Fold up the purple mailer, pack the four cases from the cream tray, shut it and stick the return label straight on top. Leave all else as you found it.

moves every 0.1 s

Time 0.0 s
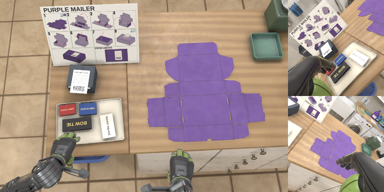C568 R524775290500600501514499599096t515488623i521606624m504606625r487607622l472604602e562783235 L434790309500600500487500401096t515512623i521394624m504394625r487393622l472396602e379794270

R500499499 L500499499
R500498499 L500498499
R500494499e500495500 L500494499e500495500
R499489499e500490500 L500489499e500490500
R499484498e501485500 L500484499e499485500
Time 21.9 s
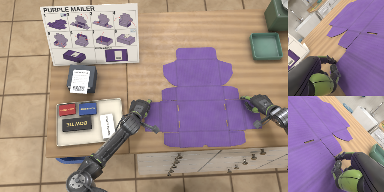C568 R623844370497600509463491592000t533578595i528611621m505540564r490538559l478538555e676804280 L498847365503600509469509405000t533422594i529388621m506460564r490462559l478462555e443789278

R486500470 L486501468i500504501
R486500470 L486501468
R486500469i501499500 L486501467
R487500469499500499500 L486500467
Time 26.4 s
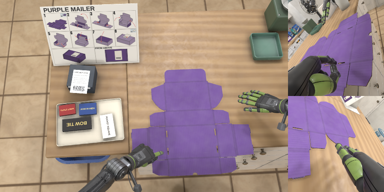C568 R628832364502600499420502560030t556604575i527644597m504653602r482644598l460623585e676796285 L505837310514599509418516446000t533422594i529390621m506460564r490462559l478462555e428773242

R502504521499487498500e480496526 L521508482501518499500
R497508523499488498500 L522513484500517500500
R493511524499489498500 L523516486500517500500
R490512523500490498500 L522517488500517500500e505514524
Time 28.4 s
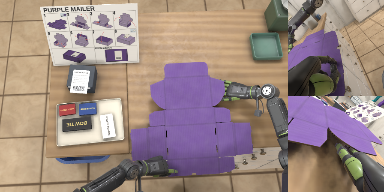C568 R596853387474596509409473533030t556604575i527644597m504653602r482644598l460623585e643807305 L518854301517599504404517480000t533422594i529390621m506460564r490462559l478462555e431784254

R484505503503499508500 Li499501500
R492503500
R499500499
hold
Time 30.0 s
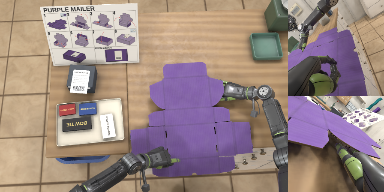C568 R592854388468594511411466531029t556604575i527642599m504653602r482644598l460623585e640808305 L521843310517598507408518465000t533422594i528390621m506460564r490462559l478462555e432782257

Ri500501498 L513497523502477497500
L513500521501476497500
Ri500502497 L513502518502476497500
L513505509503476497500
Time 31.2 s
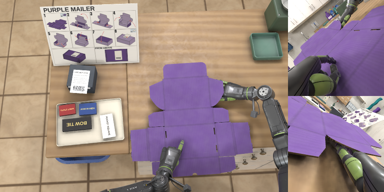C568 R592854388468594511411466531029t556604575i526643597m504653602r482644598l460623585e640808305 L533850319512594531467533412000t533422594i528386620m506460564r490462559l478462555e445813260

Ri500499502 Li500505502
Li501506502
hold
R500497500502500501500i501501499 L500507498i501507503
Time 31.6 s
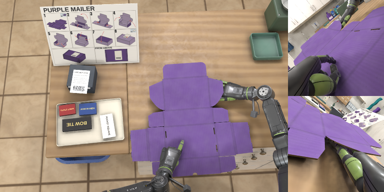C568 R592854388468594511411466531029t556604575i526642599m504653602r482644598l460623585e639808305 L533850319513594532467534412000t533422594i529386619m506460564r490462559l478462555e445813260

R500491500507500504500i501502498 L500509498i501506503
R500483499512499507500 L500511498
R500471496515497508500i500502498e520508486 Li501508503
R498462493515495508500i500501498 L500510498496500503500i500510504
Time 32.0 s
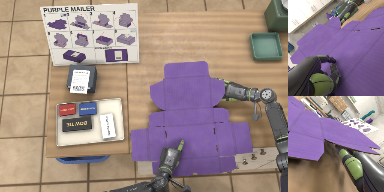C568 R591847388461589525414455523030t555604575i527644596m504653602r482644598l460623585e645812301 L533851319513594532467535412000t533422594i529385619m506460564r490462559l478462555e445813259

R493458495513493507500i500501499 Li500511504
R487459500509491507500t501501498 L499511499
R485464498501491503500i500502498 Li500512505
R486471491493491499500t501501497 Li500512505
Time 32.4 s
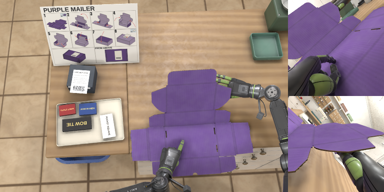C568 R587830387451582530416447507030t555604575i527645596m504653602r482644598l460623585e646809302 L533851319513594533468535412000t533422594i529386619m506460564r490462559l478462555e445813259

R488475484488490496500t502501497 Li500513505
R490476480487490494500 Li499514505
R490477473489490493500
R489479465491489493500 Li499515505
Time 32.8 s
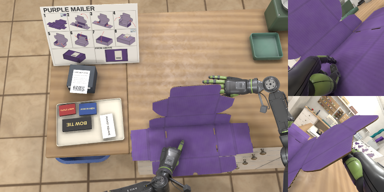C568 R581820378455589509411454503029t555605573i527645596m504653602r482644598l460623585e645802307 L533851320513594533467535412000t533422594i529387620m506460564r490462559l478462555e445813259

R487487458493489495500t503499500
R486496456496491497500e513507491 Li499515505
R486512458498495498500
R487525463499498498500t503498501 Li499516505
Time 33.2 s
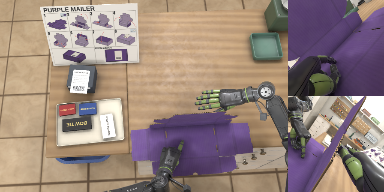C568 R575819360460591498409460495029t556605573i527644596m504653602r482644598l460623585e650805303 L533851320513594533468535412000t533422594i529387620m506460564r490462559l478462555e445813259

R487536472
R488543482500499499500t501498501
R489548493500499498500 Li498517505
R491548501501500498500
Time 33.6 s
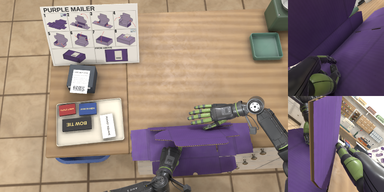C568 R570837352462592497408462494030t555604573i527644596m504653602r482644598l460623585e649814297 L533851320513594533468535412000t533422594i529388621m506460564r490462559l478462555e445813260

R494538504501500498500t501499501 Li498518505
R496527504501500498500 Li498518505
R498514502t502499502 Li498518505
R500507501 Li498518505
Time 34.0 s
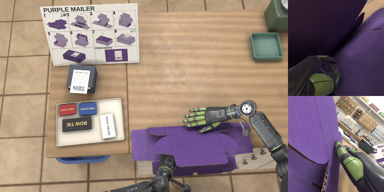C568 R568848354463593497407463494030t560604570i527644596m504653602r482644598l460623585e645817296 L533851320513594533468535412000t533422594i529389621m506460564r490462559l478462555e446813260

Rt498499504 Li499519505
Rt499498505
R504503503t497498505
R521499508501502497500t497498506 Li499520505
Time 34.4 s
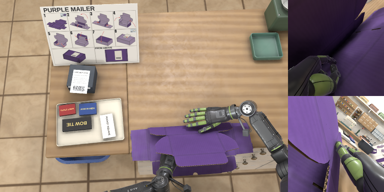C568 R568848354463593497407463494029t559604571i527644596m504653602r482644598l460623585e645818296 L533851320513594533468535412000t533422594i529389621m506460564r490462559l478462555e446813260

R540495514501504496500t495499506e522488498
R552493518501503498500t496498507
R555495518t493499507 Li497520505
R555495517t492499507
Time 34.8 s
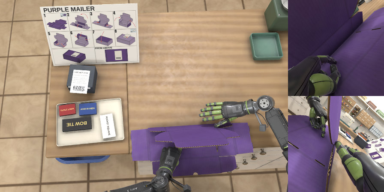C568 R588844360465594498406465497030t560604571i527644596m504653602r482644598l460623585e653813296 L533850320513594533468535412000t533422594i529389621m506460564r490462559l478462555e446814260

R553494517 Li497521505
R550487515t492499507
R548480512501501499500t494498506
R545474509t498500501
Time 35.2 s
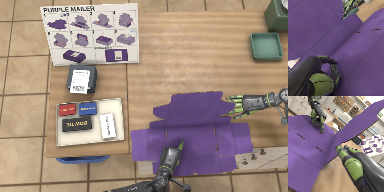C568 R610839365466594499406466498031t550603579i527644596m504653602r482644598l460623585e658807297 L534850320513594533467535412000t533422594i528391621m506460564r490462559l478462555e446813260

R542473504501501500500t503501496
R535476496500507500500t505501495e525488487
R528480487500513499500
R523482479500516499500
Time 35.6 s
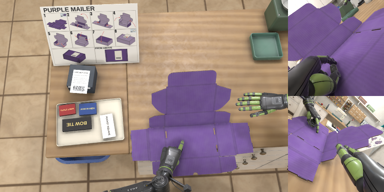C568 R624829362466594504406466510030t555604575i527644596m504653602r482644598l460623585e668802291 L534850320513594533467535412000t533422594i528391621m506460564r490462559l478462555e445813260

R521482475500517500500 Li499519505
R521482475499518500500t501500500
R520482475499518500500
R520482475500518500500
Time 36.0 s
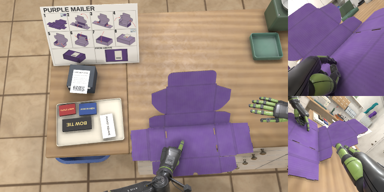C568 R634822352469594512412466534030t556604575i527644596m504653602r482644598l460623585e684799272 L534850320513594533468535412000t533422594i528390621m506460564r490462559l478462555e445813260

R519483476500516500500
R511489485500510501500 Li499519504
hold
hold
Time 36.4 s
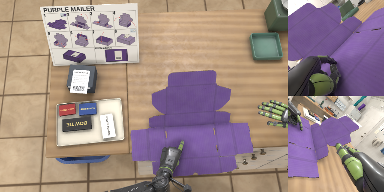C568 R638818347469594517418465545030t556604575i527644596m504653602r482644598l460623585e691791259 L534850320513594533468535412000t533422594i529390621m506460564r490462559l478462555e446813260

R499499501
L497509497495501503500
L493499502490508505500
L489487508486515508500i499518505
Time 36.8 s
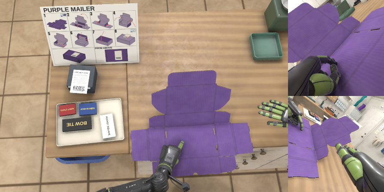C568 R638818347469594516417465544030t556604575i527644596m504653602r482644598l460623585e691791259 L532848321512596526460529413000t533422594i529396623m506460564r490462559l478462555e444811262

L491482513487519508500i499517504
L495481515489521507500i498513502
L497479516491521506500i499502501
L498477516493521505500i500489498
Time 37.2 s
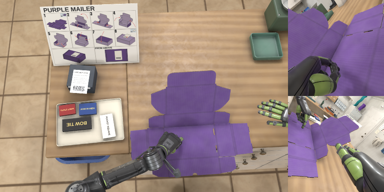C568 R638818347469594516417465544030t556604575i527644596m504653602r482644598l460623585e691791259 L530840328507599509434512426000t533422594i527409626m506460564r490462559l478462555e441796272

L499478516494521504500i500487498
L499479515494520504500i501488497
L499486509496512502500i501490497
Li501492497
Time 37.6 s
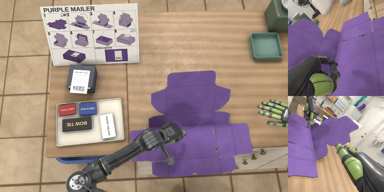C568 R638818347469594516417465544030t556604575i527644596m504653602r482644598l460623585e691791259 L530834333504600501419504442000t533422594i528394623m506460564r490462559l478462555e444789280

L499499498500501500500
L499500498
hold
hold
hold
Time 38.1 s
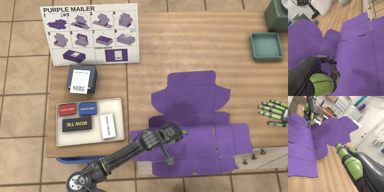C568 R638818347469594516417465544030t556604575i527644596m504653602r482644598l460623585e691791259 L530834333504600501418504443000t533422594i529390621m506460564r490462559l478462555e444789280

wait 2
L499500498
hold
L499499499
hold
Ri500499501m500499502
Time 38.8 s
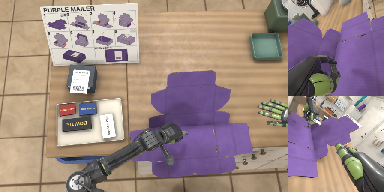C568 R638818347469594516417465544030t556604575i527644596m504653602r482644598l460623585e691791259 L530834332504600501418504443000t533422594i529390621m506460564r490462559l478462555e444789280

Rt500495506i501493508m500479517r501491509l500498502
Rt496488513i502482516m500422521r503445524l503476516
Rt488481517i502475519m501392484r507402500l511433513
Rt478480514i501475516m501413446r507406458l517418480
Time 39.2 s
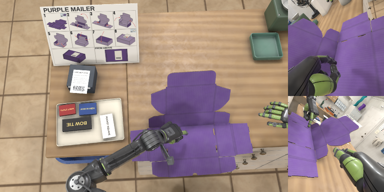C568 R638818347469594516417465544000t551593587i529628612m504579623r489591621l464596602e691791259 L530834333504600501418504443000t533422594i529390621m506460564r490462559l478462555e444789280

Ri500483509m501461442r501445442l513440454
Ri500491504r500487457l509478457
Rt498497500m500500491r502499487
Rt500498501r500501494l501501494
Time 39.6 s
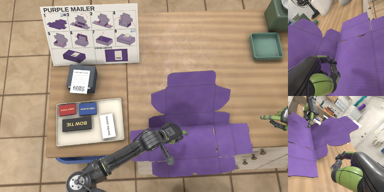C568 R638818347469594516417465544000t533580594i529611621m505540565r490537562l478537557e691791259 L530834333504600501418504443000t533422594i529390621m506460564r490462559l478462555e444789280

Rr500501497 Lt500502503m500500501
Rt499499500 Lt499515515i498501501m500501512r500502504l500501501
Lt493547531i495503503m499489541r500501528l502504514
Lt489573528i493504503m499459557r498479555l500495540
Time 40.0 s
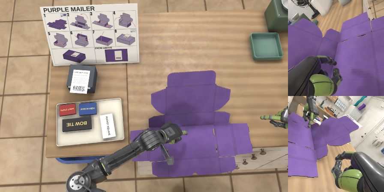C568 R638818347469594516417465544000t533579594i529610621m505540564r490538559l478537554e691791259 L530834333504600501418504443000t532436610i527390622m506462578r490466566l478464558e444789280

Lt486573514i494505502m498436547r498444558l496461552
Lt488548501i497503501m499444523r498436536l491431534
Lt492524496m500469504l496443511
Lt496510497i500499500m500488499r500481499l496467494
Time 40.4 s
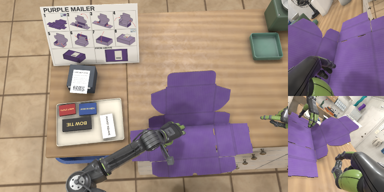C568 R638818347469594516417465544000t532579594i529610621m505540564r490538559l478537554e691791259 L530834332504600501418504443096t517507625i521395624m504398626r488405623l472407608e444789280

Lr500488498l500489495
Ll500494497
Ll500497498
B494499502
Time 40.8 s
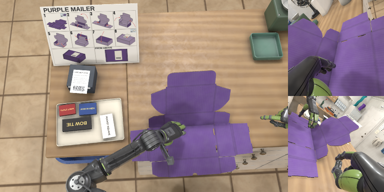C568 R638818347469594516417465544000t532579594i529610621m505540564r490538559l478537554e691791259 L530834333504600501418504443096t515512623i521394624m504394625r488394622l472396603e444789280

B481495506
B470492509
B468492509
B477494506
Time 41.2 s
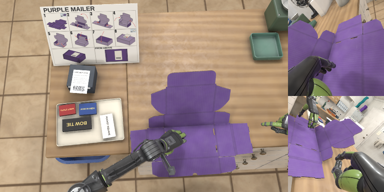C568 R638818338469594516416465542000t532579594i529610621m505540564r490538559l478537554e694790251 L531834321504600501420504441096t515512623i521394624m504394625r488394621l473398604e445789266

hold
hold
hold
hold
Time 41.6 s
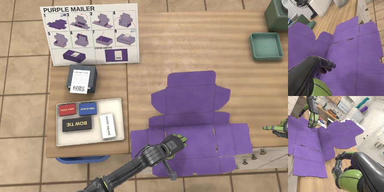C568 R638818337469594515416465542000t532579594i529610621m505540564r490538559l478537554e694791250 L531834320504600501420503440096t515512623i521394624m504394625r488394621l473398604e446789264

L500497495500500500500
hold
L500498496
hold
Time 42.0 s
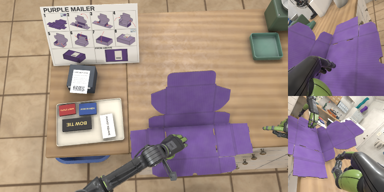C568 R639818336469594516416465542000t532579594i529610621m505540564r490538559l478537554e694790250 L531834319503600501420503440096t515512623i521394624m504394625r488394621l473398604e446789264

hold
hold
hold
hold
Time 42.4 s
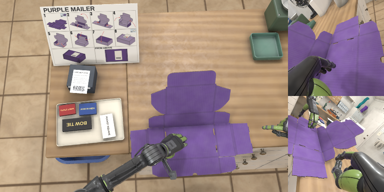C568 R639818337469594515416465542000t532579594i529610621m505540564r490538559l478537554e694791250 L531834319504600501420503440096t515512623i521394624m504394625r488394621l473398603e446789264

hold
R487510483502501503500 L505498506500506501500t500496501i500502500m500503500r500503500l499503502
R475522468504503507500 L512497513500513501500t500482502i500512501m500513500r500512500l500511505
R473525463504503508500e512476469 L515496515500515501500i500514501r500512500
